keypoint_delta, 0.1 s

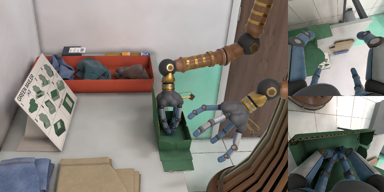R 139 954 1237, 6 88 -47, -64 -33 -70, 0, tips 0 -5 178, 11 2 181, 3 12 181, -7 5 179. L 251 801 996, -73 67 -14, 49 37 -79, 178, tips 0 98 179, 100 0 179, 0 -100 179, -100 0 179. Base. Camera 976, 1 53 85, 100 -2 0

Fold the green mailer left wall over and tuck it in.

R501507499501500502501501502t500526481i455499462m497454462r542495465 L504513501493496510506505489t500495500i489500500m500511500r511500500 B500500500
